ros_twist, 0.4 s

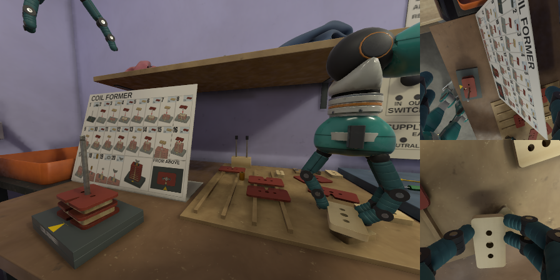R 391 -240 50, -1 0 -100, -64 -77 0, 33, tips 0 -27 145, 12 23 146, -12 23 146. L 563 292 400, 14 -5 -99, 75 -64 14, 126, tips 0 75 145, 12 -74 147, -12 -74 147. Base. Head -3 6. Camera 184 -6 181, 99 -6 -10, -6 -100 0

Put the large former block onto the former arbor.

right_twist: {linear: {x: 0.020, y: 0.233, z: 0.020}, angular: {x: -0.01, y: 0.01, z: -0.80}}
right_gripper: {position: 0.018}
right_thumb: {thumb_x: 0.000, thumb_y: 0.000, thumb_z: 0.000}
right_index: {index_x: 0.000, index_y: 0.000, index_z: 0.000}
right_middle: {middle_x: 0.000, middle_y: 0.000, middle_z: 0.000}
left_twist: {linear: {x: 0.000, y: 0.000, z: 0.000}, angular: {x: 0.00, y: 0.00, z: 0.00}}
left_gripper: {position: 0.126}
left_thumb: {thumb_x: 0.000, thumb_y: 0.000, thumb_z: 0.000}
left_index: {index_x: 0.000, index_y: 0.000, index_z: 0.000}
left_middle: {middle_x: 0.000, middle_y: 0.000, middle_z: 0.000}
cmd_vel: {linear: {x: 0.000, y: 0.000}, angular: {z: 0.000}}
head: {pan: 0.00, tilt: 0.00}
